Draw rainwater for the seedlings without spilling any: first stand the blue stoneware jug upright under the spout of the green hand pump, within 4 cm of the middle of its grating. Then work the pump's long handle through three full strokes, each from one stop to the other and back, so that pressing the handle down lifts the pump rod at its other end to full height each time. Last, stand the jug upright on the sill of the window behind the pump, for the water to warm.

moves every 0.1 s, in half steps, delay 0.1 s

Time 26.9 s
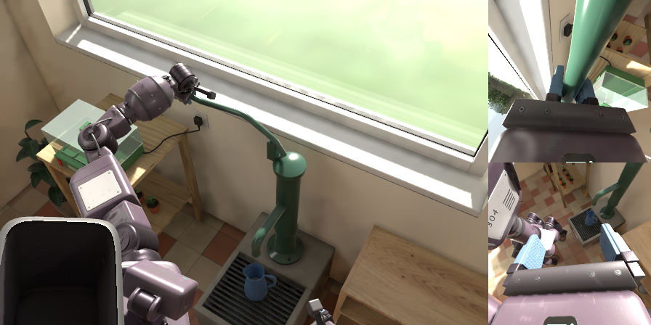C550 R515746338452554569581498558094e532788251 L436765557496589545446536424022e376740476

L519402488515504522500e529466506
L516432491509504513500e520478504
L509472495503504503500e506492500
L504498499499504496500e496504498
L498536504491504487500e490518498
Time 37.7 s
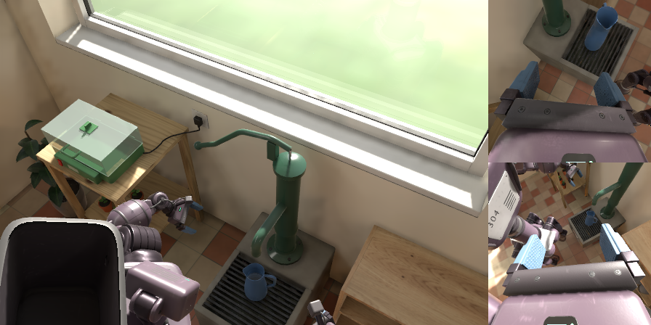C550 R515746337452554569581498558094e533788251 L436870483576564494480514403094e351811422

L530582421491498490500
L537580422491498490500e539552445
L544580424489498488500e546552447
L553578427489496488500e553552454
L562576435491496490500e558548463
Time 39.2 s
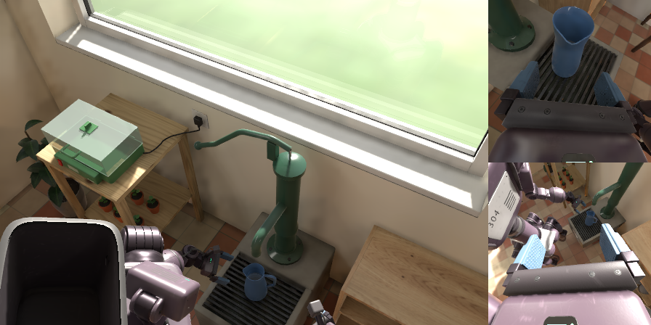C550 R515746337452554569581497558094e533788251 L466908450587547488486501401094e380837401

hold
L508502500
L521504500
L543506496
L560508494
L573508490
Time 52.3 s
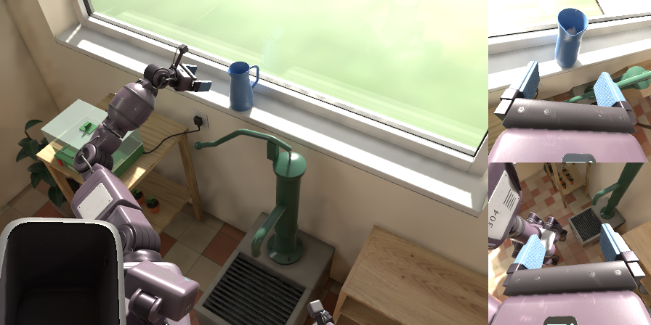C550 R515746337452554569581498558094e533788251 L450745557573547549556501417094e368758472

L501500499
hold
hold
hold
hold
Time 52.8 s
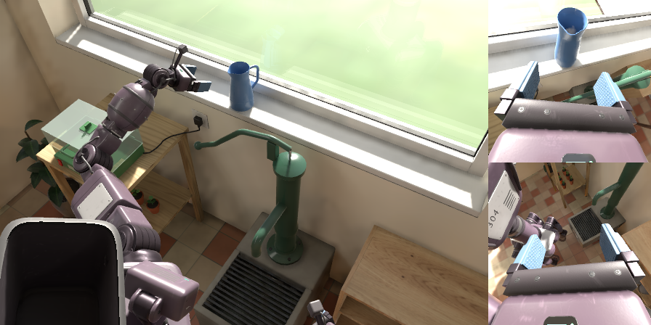C550 R515746337452554569581497558094e533788251 L450745557573547549555501417094e368758472

hold
hold
hold
hold
hold
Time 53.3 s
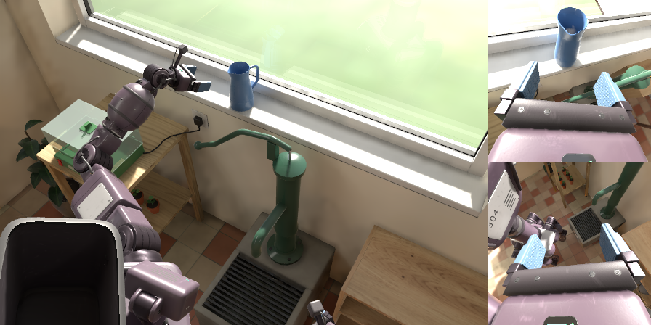C550 R515746337452554569581497558094e533788251 L450746557573548549555501417094e368758472

done
